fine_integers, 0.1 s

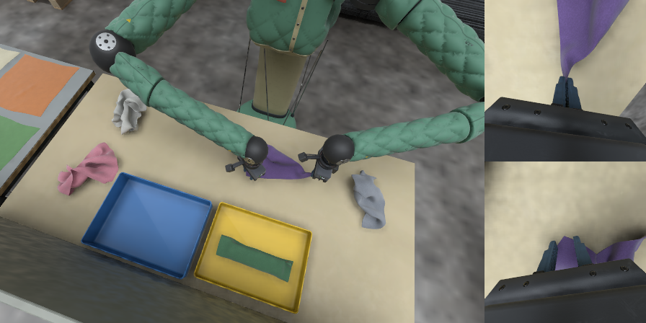R 677 43 14, 1 -1 -100, -59 -81 0, 32. L 617 283 65, 0 0 -100, -100 1 0, 2. Base. Camera 988 84 847, -39 -9 -92, -31 95 4
67739,4322,1364,29827,-9661,145,3181,61670,28274,6455,-22119,22289,19,241,0,0,0

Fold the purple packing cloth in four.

67732,4315,1051,29865,-9671,23,2893,61704,28282,6411,-22119,22297,39,0,5,2,3
